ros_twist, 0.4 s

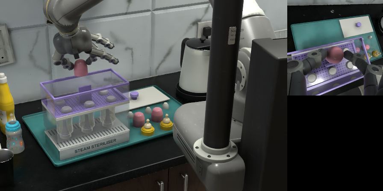R 610 332 290, 56 -21 -80, -7 -98 20, 36, tips 0 -31 176, 30 111 167, 0 29 178, -30 111 167. Base. Camera -810 524 874, 86 -25 -44, -27 -96 1

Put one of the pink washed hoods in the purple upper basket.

twist: {linear: {x: 0.000, y: 0.000, z: -0.074}, angular: {x: 0.03, y: -0.02, z: 0.02}}
gripper: {position: 0.022}
thumb: {thumb_x: 0.000, thumb_y: 0.000, thumb_z: 0.000}
index: {index_x: 0.000, index_y: 0.000, index_z: 0.000}
middle: {middle_x: 0.000, middle_y: 0.000, middle_z: 0.000}
ring: {ring_x: 0.000, ring_y: 0.000, ring_z: 0.000}
cmd_vel: {linear: {x: 0.000, y: 0.000}, angular: {z: 0.000}}
